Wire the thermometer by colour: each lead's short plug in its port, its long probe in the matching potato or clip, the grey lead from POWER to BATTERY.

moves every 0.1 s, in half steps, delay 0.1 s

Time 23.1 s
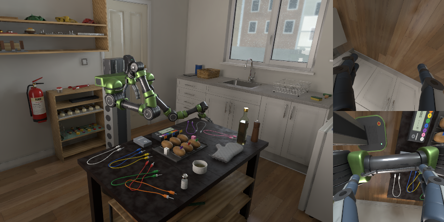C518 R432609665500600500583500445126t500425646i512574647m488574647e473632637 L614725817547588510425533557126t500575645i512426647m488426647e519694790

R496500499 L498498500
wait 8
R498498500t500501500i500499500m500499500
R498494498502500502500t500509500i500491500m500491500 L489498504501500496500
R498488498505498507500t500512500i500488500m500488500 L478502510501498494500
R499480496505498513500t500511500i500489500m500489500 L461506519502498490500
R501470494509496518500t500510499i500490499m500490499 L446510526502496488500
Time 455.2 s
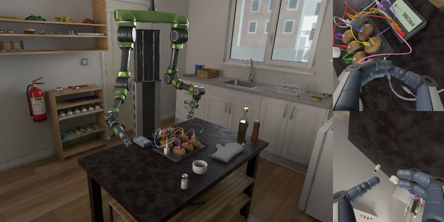C518 R444658554563566459496555583034t500474630i512525631m488525631e419587665 L548658681469586459500543590000t500508628i512499627m488488631e511590754

L459480479501538476500
L459484481501536474500
L459486483501536474500
L460488484501536474500
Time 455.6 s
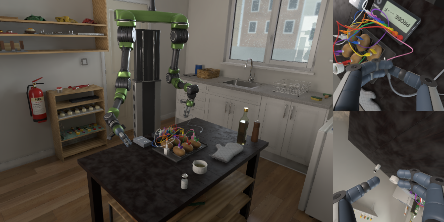C518 R444658554563566459496555583034t500474630i512525631m488525631e419587665 L541655677474591467527539588000t500508628i512499627m488488631e516590758

L458490485501536476500
L456490487499536475500
L453490488497536475500
L453492490497536475500
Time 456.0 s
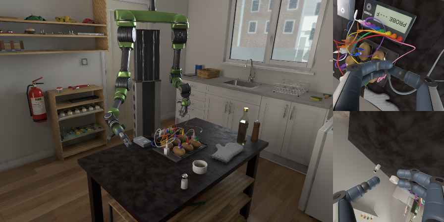C518 R444658554563566459496555583034t500474630i512525631m488525631e419587665 L533653674482595473552532579000t500508628i512499627m488488631e521590761

L451492490495536474500t500496499m500514490
L449492489493536476500
L447492491493536476500
L444492493491536476500
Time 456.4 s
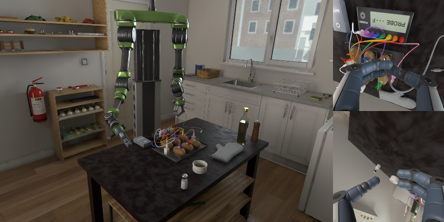C518 R444658554563566459496555583034t500474630i512525631m488525631e419587665 L525652672491596473572525565000t500508629i512499627m488488631e528589761

L442494492489534475500
L440494492486534477500
L438494493486534477500
L436496493484534476500
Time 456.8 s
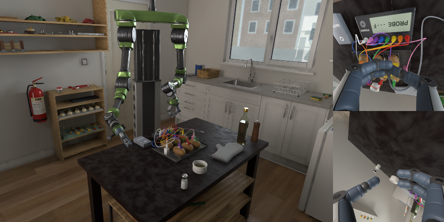C518 R444658554563566459496555583034t500474630i512525631m488525631e419587665 L514651670501594467588515544000t500508629i512499627m488488631e535590758

L436496493483532476500
L436500493480532478500
L435502491478532479500
L428510491477532481500
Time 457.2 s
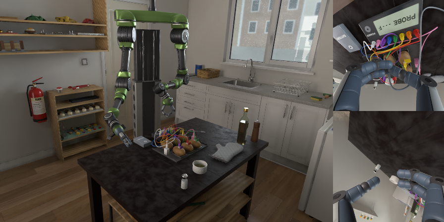C518 R444658554563566459496555583034t500474630i512525631m488525631e419587665 L504651668507590457596506527000t500508629i512499627m488488631e538590754

L424518490475532485500t500496499m500514489
L418532489476534487500
L418544491478534487500
L430566492480532486500t500495498
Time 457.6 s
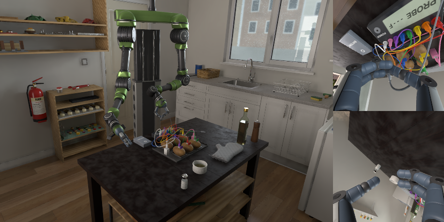C518 R444658554563566459496555583034t500474630i512525631m488525631e419587665 L490655665506582443600498507000t500509629i512499627m488488631e538591747

L450586496483528482500t500492496i500502498m500516488
L472594498491520484500t500490494i500504497m500517486
L487588501500512490500t500488492i500506496m500519485
L498562502505506495500t500486491i500507496m500520484
